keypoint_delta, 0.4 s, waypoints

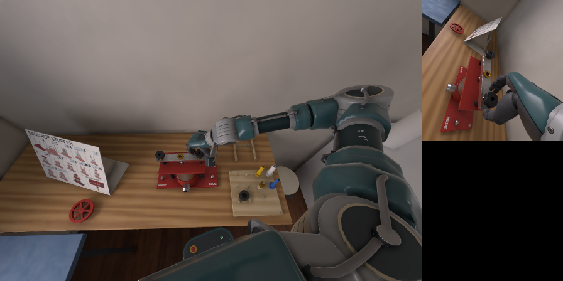R -50 562 313, 1 100 5, -93 0 36, 46, tips 15 17 124, 24 77 125, 6 77 125, -10 40 66, -22 39 59. Base. Camera 839, 0 83 56, 100 0 0

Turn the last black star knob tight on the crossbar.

R504498503502501526484500470t500500500i500499500m500499500r500500500l500500500 B500500500
